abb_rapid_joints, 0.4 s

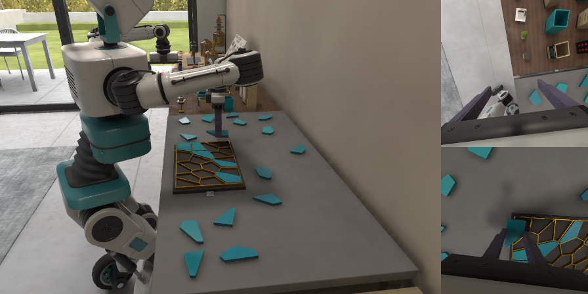R joints 103 28 -104 107 -82 79 -72, 413 -82 67, 1 1 -100, -51 -86 -1, 47. L joints 115 74 -104 113 100 -97 103, 389 360 141, 0 0 -100, 90 -44 0, 128. Torso joints 296. Base. Camera -180 -1049 568, 47 76 -45, 85 -53 0
T_ROB_R: MoveAbsJ [102.7,27.7,-103.8,107.3,-81.8,78.7,-72.0], vmax, fine, tool0;
T_ROB_R: g_MoveTo 47.4;
T_ROB_L: MoveAbsJ [115.1,73.8,-103.8,113.3,100.5,-96.8,103.1], vmax, fine, tool0;
T_ROB_L: g_MoveTo 128.0;
Set_torso [296.1];
Set_base [0.0,0.0,0.0];

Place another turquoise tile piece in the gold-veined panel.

T_ROB_R: MoveAbsJ [101.8,31.2,-106.2,110.5,-83.7,77.2,-77.5], vmax, fine, tool0;
T_ROB_R: g_MoveTo 37.7;
T_ROB_L: MoveAbsJ [115.1,73.8,-103.8,113.4,100.4,-96.8,103.2], vmax, fine, tool0;
Set_base [-0.2,0.0,0.0];
